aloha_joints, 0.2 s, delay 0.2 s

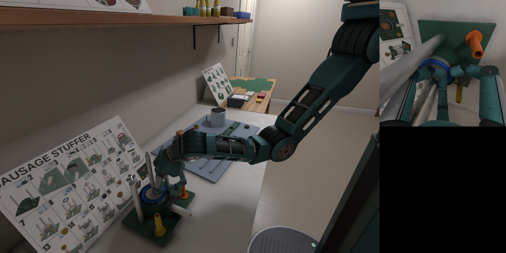R joints -43 32 78 -42 -77 -106, 547 328 938, 28 18 -94, -86 47 -17, 10, tips 0 -7 144, 21 12 136, -7 4 145. Torso joints 729. Base. Camera 238 673 1414, 42 -77 -47, -89 -46 -5
[-0.752, 0.553, 1.353, -0.726, -1.349, -1.845, 0.07, 0.000, -0.007, 0.144, 0.021, 0.012, 0.136, -0.007, 0.004, 0.145, 0.729, 0.000, 0.000, 0.000]

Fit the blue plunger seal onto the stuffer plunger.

[-0.752, 0.554, 1.356, -0.725, -1.352, -1.850, 0.09, 0.000, -0.007, 0.146, 0.020, 0.012, 0.136, -0.012, 0.007, 0.152, 0.729, 0.000, 0.000, 0.000]
